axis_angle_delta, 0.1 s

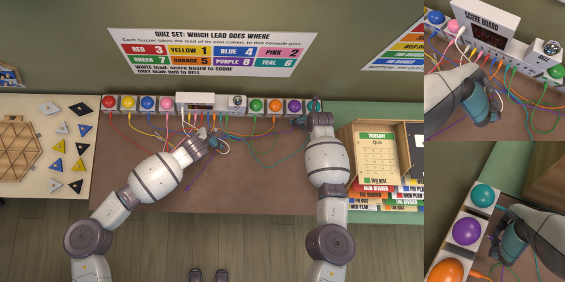R 987 -391 47, 22 56 -80, -4 -81 -58, 0, tips 24 43 133, 28 68 136, 9 56 78. L 876 -37 97, -7 -66 -75, -66 -53 53, 10, tips 24 -36 133, 26 -80 135, 9 -55 93. Base. Camera 627 -3 1236, 22 0 -98, 2 -100 1

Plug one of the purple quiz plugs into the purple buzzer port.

right position: 0.6 0.1 -0.1; rotation: -0.91 -0.26 -0.32 0.3; thumb: 0.2 0.9 -0.5; index: 0.2 -0.9 -0.6; middle: 0.0 0.0 0.0
left position: 0.0 0.0 -0.1; gripper: 1.1; thumb: 0.0 0.1 0.0; index: 0.0 0.0 0.1; middle: 0.0 0.0 0.0
base: 0.0 0.0 0.0
